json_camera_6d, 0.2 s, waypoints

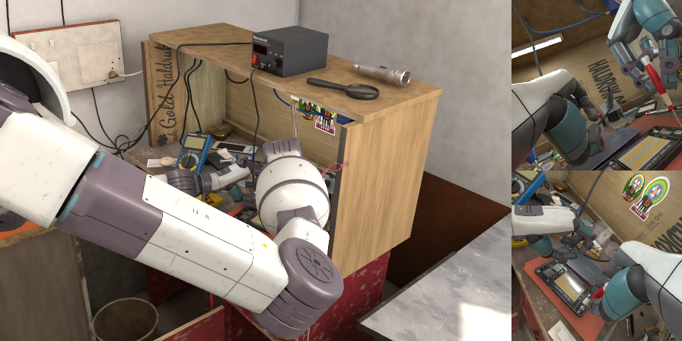R 63 98 1375, -6 85 52, 29 -48 83, 0, tips 22 43 153, 24 69 155, 9 56 79. L 24 67 1494, 71 49 50, -59 81 5, 0, tips 24 -45 133, 27 -72 136, 9 -54 92. Base. Camera 1592, 3 -88 -47
{"right": {"position": [0.063, 0.098, 1.375], "rotation": [-0.956, -0.198, 0.217, 0.288, -0.485, 0.826], "gripper": 0.000, "thumb": [0.022, 0.043, 0.153], "index": [0.024, 0.069, 0.155], "middle": [0.009, 0.056, 0.079]}, "left": {"position": [0.024, 0.067, 1.494], "rotation": [0.381, 0.331, -0.863, -0.590, 0.806, 0.048], "gripper": 0.000, "thumb": [0.024, -0.045, 0.133], "index": [0.027, -0.072, 0.136], "middle": [0.009, -0.054, 0.092]}, "base": [0.000, 0.000, 0.000]}

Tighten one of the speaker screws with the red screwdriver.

{"right": {"position": [0.063, 0.100, 1.375], "rotation": [-0.940, -0.221, 0.261, 0.337, -0.476, 0.812], "gripper": 0.000, "thumb": [0.023, 0.056, 0.149], "index": [0.026, 0.056, 0.150], "middle": [0.009, 0.056, 0.079]}, "left": {"position": [0.024, 0.068, 1.494], "rotation": [0.381, 0.331, -0.863, -0.590, 0.806, 0.048], "gripper": 0.000, "thumb": [0.024, -0.045, 0.133], "index": [0.027, -0.072, 0.136], "middle": [0.009, -0.054, 0.093]}, "base": [0.000, 0.000, 0.000]}
